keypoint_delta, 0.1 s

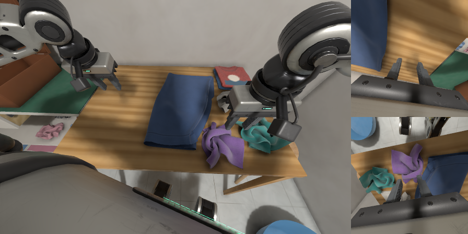R 168 264 178, 0 100 9, -100 0 -1, 38. L -222 253 331, 0 94 34, -100 0 0, 41. Base. Head 20 52. Camera 426, 0 79 62, 100 0 0

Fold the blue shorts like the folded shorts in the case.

R499500500 L499500500500500498500500500 B500500551 E500500
